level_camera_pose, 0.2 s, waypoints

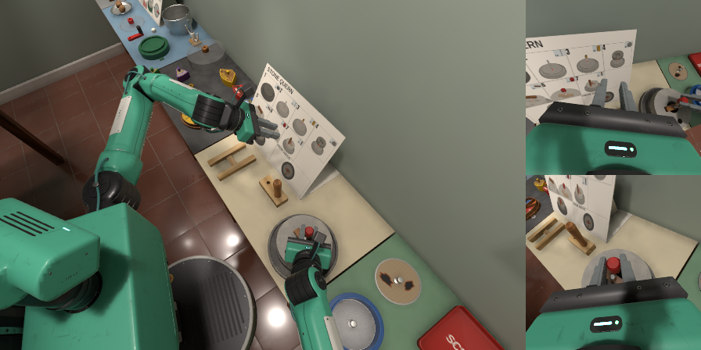R 83 763 240, 15 58 80, 98 1 -20, 25. L -9 632 502, 78 62 14, 17 0 -98, 24. Base. Camera 924, -6 87 49, 100 7 0
R521691310515558580598501480025 L498658376578562514517500402024 B500500500

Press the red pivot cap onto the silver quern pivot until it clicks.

R519692308516558580598500481013
